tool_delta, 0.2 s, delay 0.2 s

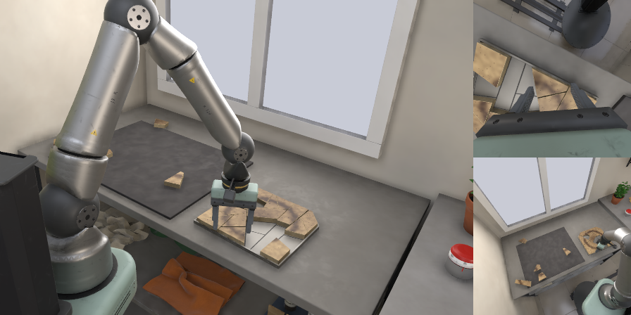R 31 652 871, 0 100 0, -100 0 7, 74. Base. Camera 685, 3 46 89, 100 -6 0

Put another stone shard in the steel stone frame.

R496503477500500497500 B500500500
